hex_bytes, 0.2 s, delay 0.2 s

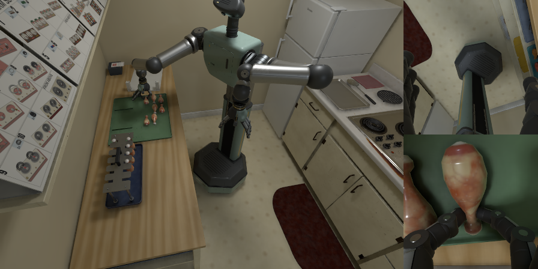R -444 1081 1391, -4 100 -1, -98 -4 -18, 10, tips 0 -14 145, 23 100 131, 0 13 146, -23 101 130. L 181 775 749, 0 100 0, -95 0 32, 126, tips 0 76 145, 23 -74 147, 0 -74 147, -23 -74 147. Base. Camera 1106, 1 74 68, 100 -1 0

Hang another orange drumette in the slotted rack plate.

7FD80478B800800800FFF8008008008007C18298008008008007CB81E800800800800800800000800800800800800800800800800800800800800800800
